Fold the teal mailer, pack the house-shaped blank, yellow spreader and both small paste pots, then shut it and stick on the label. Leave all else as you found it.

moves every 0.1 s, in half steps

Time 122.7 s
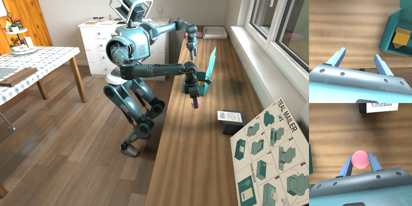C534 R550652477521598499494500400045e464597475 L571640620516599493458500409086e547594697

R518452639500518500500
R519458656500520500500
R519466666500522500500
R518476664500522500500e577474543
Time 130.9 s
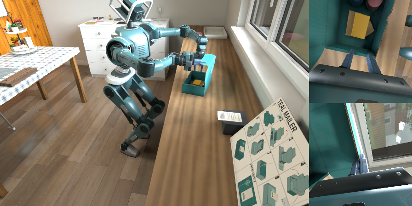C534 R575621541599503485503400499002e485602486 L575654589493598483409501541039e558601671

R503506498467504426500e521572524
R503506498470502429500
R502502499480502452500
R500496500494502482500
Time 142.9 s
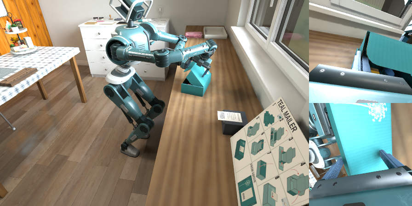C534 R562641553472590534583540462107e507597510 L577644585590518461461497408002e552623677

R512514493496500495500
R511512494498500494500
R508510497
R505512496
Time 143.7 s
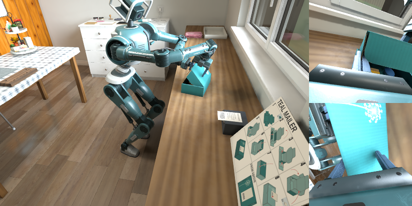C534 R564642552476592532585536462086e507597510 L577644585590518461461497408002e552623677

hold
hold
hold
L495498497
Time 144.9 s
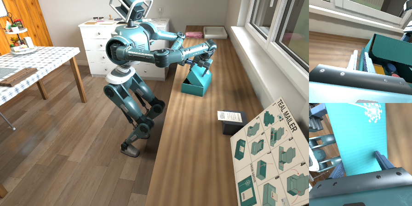C534 R564643552480593531586532460083e506597508 L575642597589520459458501409018e548618690

R488528501487500477500 L578484531535508528500
R493528501490500477500 L565478520541506539500
R494528499490500477500 L547478514542508543500
R494530499487500477500 L529484511542512543500
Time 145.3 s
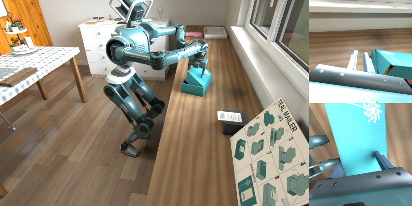C534 R562647553496597523590513459083e501597501 L589638602578551464451514414018e547602696

R494530499487500477500 L517488509540516545500
R494530499490500477500 L512490509542518546500
R496532498492500481500e484502482 L509492505542520546500e517452464
R496534498492500483500 L505496503539522546500e520458451
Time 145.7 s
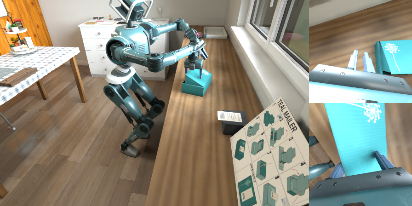C534 R561651554514598516591494458083e497598496 L592635604553581475436520426018e550592691

R498528497493500491500 L501500502527516535500
hold
L500502500504502505500
hold
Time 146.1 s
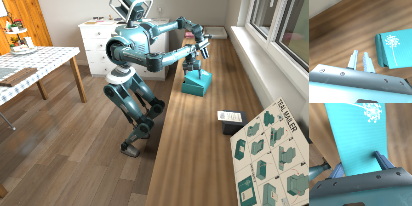C534 R560653554520597512590486459083e496597495 L592634604538591482427518434018e552588686

hold
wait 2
L502504499
L502506499
hold
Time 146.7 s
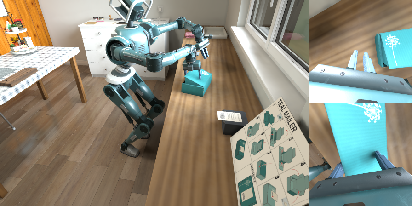C534 R560653554520597512590486459083e496597495 L592635604538591483427518434018e552588686

hold
hold
R490516500505502509527
R482518504506502513500
R481520505505500516500
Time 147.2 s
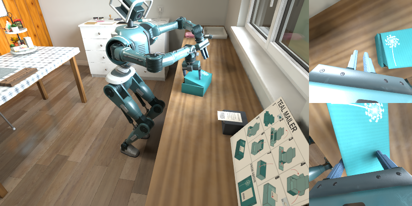C534 R559654555518597514590489459096e496598495 L592635604538591483427518434018e552589686

R487522503505500516500
R493522501506502513500
R499522498506502511500
R499520498
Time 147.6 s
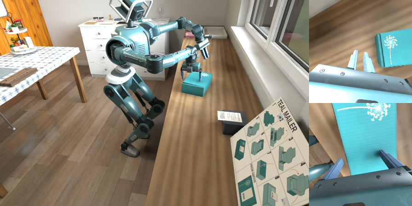C534 R557656556511598517591497458110e497600496 L592635604538591483427518434018e552588686

hold
R499522498501500507500
R498522497502500509500
hold
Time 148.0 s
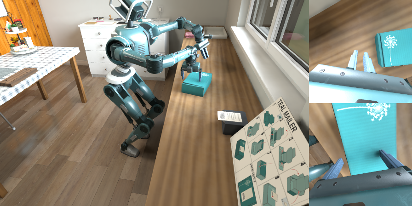C534 R557656556511598516591496458109e497600496 L592635604538591483427518434018e552588686

hold
R492502506502506509500
R482482516502510509500
R461474528502508506500
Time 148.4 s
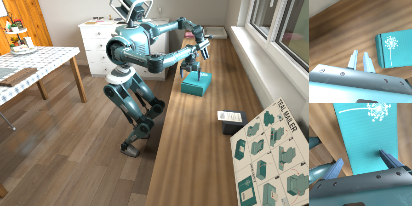C534 R555654558509598516589499455110e497599496 L592635604538591483427518434018e552589686

R442474533
R435490534e486488486
R441504531
R462516520
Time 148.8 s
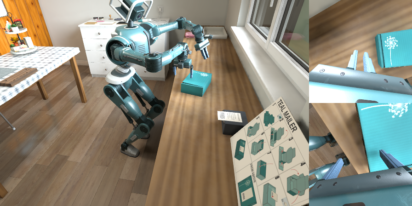C534 R542653564509598517589500454110e495597494 L592635604538591483427518434018e552589686

R483520508
R496524501
R498524501
R498524501501500502500
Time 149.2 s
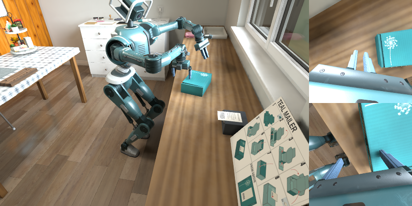C534 R541655565511598516589498454110e495598494 L592635604538591483427518434018e552588686

hold
hold
hold
R498528501
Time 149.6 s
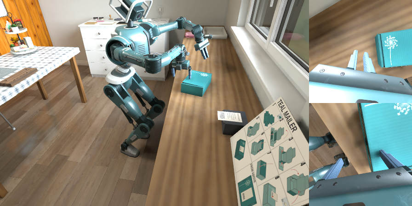C534 R541655565512598515588496454109e494598494 L592635604538591483427518434018e552589686

R498534501
hold
hold
hold
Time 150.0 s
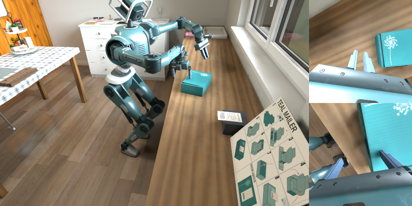C534 R541656565514598515588494453109e494598494 L592635604538591483427518434018e552589686

R496508501504498512491 L455510482497492505482
R496484495509498511500 L409518465493482511500
R498462468524498501500 L389524453491478512500
R500448436542500485500 L394524449491478512500e517500454
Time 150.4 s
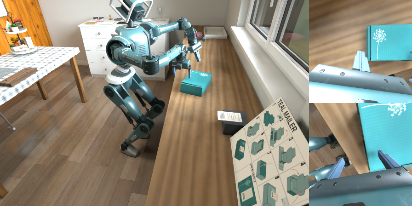C534 R541650561514596525589499454100e491599490 L574639597535592482435510425000e554589683

R509460414560500473500 L396530442491478512500e519498437
R520478413571498467500 L402534437493476511500
R536494423579498461500 L409538437495474509500
R546504438579498458500e412578485 L424538435495476509500
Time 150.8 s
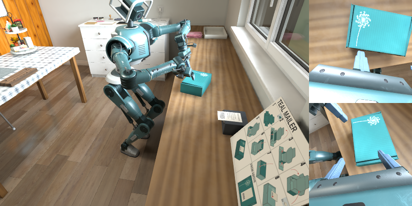C534 R547646544534566567589501454100e463610476 L555646584531594484448503414000e558590668

R548512452570500463500 L446538441495484507500
R543518464555502469500 L469538448
R526526482532502482500 L485536456
R511534494512500493500 L493534462
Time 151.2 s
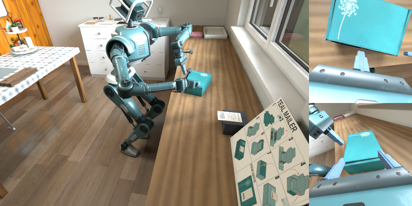C534 R554651537544535583588501453100e457625478 L548653573530594484453500412000e559594653

R501532502 L498522478
R500528503 L499508493
R501516502
hold
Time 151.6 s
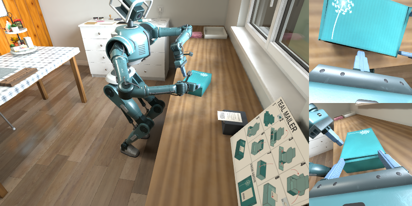C534 R554654537544534583588500453100e457628479 L548655571530594484453500412000e559596650

hold
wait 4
L501498502
hold
hold
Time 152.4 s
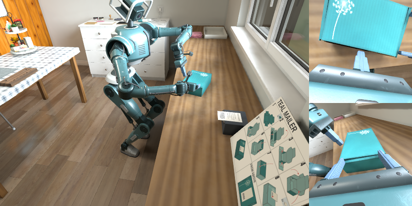C534 R554654538544534583588500453100e457628479 L548655572530594484453500412000e559596651

hold
R498512501 L506502498
L512504496
L515504493
L513504494500502500500
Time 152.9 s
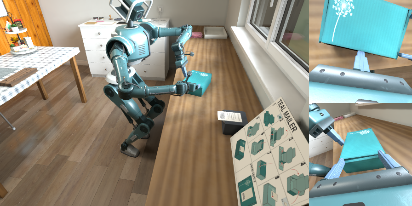C534 R554654537544533583588500453100e457628479 L550655571530594484453500412000e559596650

L509502495
L506502498
R497512502500500503500
hold
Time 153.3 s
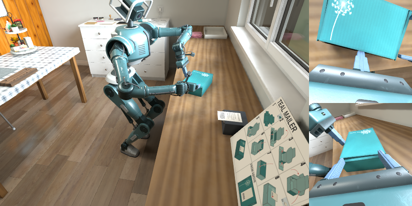C534 R554655538545533583588498453100e457628479 L551655571530594484452500412000e559597651

hold
R500498503499504506500
R501488504499510506500
R501494504
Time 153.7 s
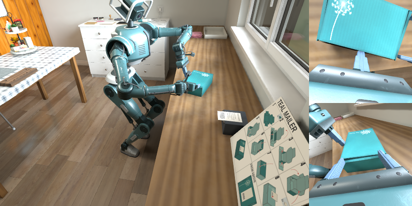C534 R554654538547534581586499450100e455627478 L551655571530594484452500412000e559597651

R500508503
R501518502
R501520502e503500500
Re503498500 L507500502500504500500e499492506
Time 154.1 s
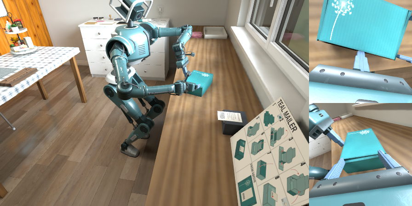C534 R554654538549533581586500449100e455627478 L551655571530594484452500412000e559597651

L511500504500508500500
R500518503 L512500503
hold
hold
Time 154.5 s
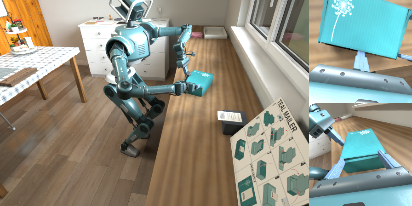C534 R554654538549532581586500448100e455627478 L552655571529594483449500414000e559596652

hold
L507490499500502500500
L509480498
L512470496
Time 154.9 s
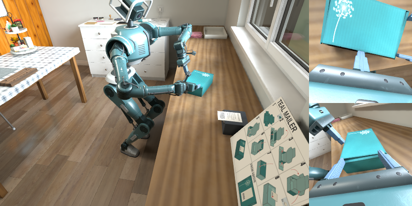C534 R554654538549532581585500448100e455627478 L553653571529594482448500415000e559595653

L512470496
L506480498
hold
hold
hold
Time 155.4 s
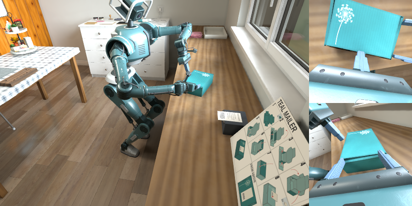C534 R554654538549532581585500448100e455627478 L554649571529594482448500415000e559593653

R498520504 L474504483
R498522504 L447508465500502500500
L441512455
L457518455
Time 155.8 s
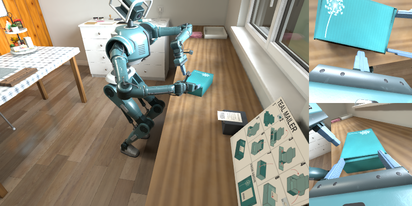C534 R554655538549532581585500448100e455628478 L546650565529594482447500415000e558593645

L471524454e491510446
L481526456e489508450
L495518468
L510510480
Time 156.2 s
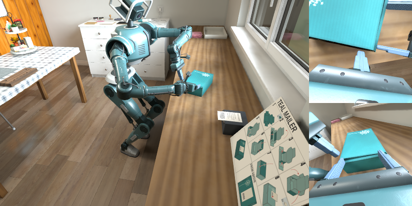C534 R554655538549532581585501448100e455628478 L541655557529594483447501415000e556595635

L519504488
L518502491
L515500493
hold
